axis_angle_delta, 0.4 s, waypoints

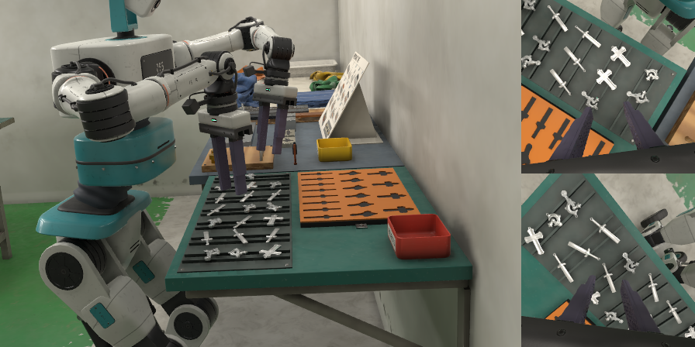R 369 -203 900, 5 5 -100, -78 63 -1, 46. L 373 145 902, -14 -16 -98, -77 64 0, 56. Base. Camera 751 -1515 1291, -23 94 -26, 97 22 -6

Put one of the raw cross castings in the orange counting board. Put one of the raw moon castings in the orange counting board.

right position: -4.6 1.7 -4.0; rotation: 0.07 -0.01 1.00 28.0
left position: -3.7 -5.0 -4.0; rotation: -0.24 0.11 0.96 28.8
base: 0.0 0.0 0.0
